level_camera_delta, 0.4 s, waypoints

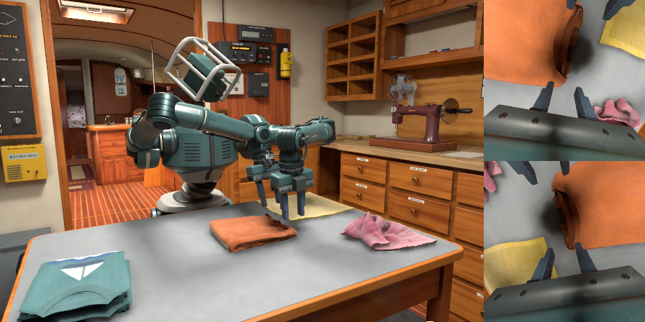R 86 294 1011, 17 98 -13, -91 10 -41, 41. L 137 295 891, 6 99 9, 90 -9 43, 40. Base. Camera 1165, 0 16 99, 100 2 0

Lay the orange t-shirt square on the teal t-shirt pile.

R375502443503500495503 L378503446503500495503 B500500500
